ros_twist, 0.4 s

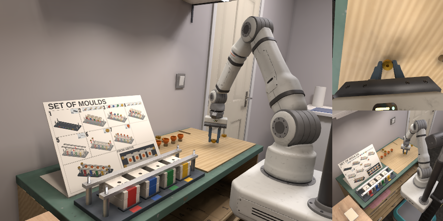R 472 -241 920, 1 0 -100, 89 46 1, 29. Base. Camera -123 848 1286, 64 -75 -18, -75 -66 6

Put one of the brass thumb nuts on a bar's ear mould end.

twist: {linear: {x: -0.012, y: 0.234, z: 0.114}, angular: {x: 0.01, y: 0.01, z: 0.55}}
gripper: {position: 0.021}
cmd_vel: {linear: {x: 0.000, y: 0.000}, angular: {z: 0.000}}
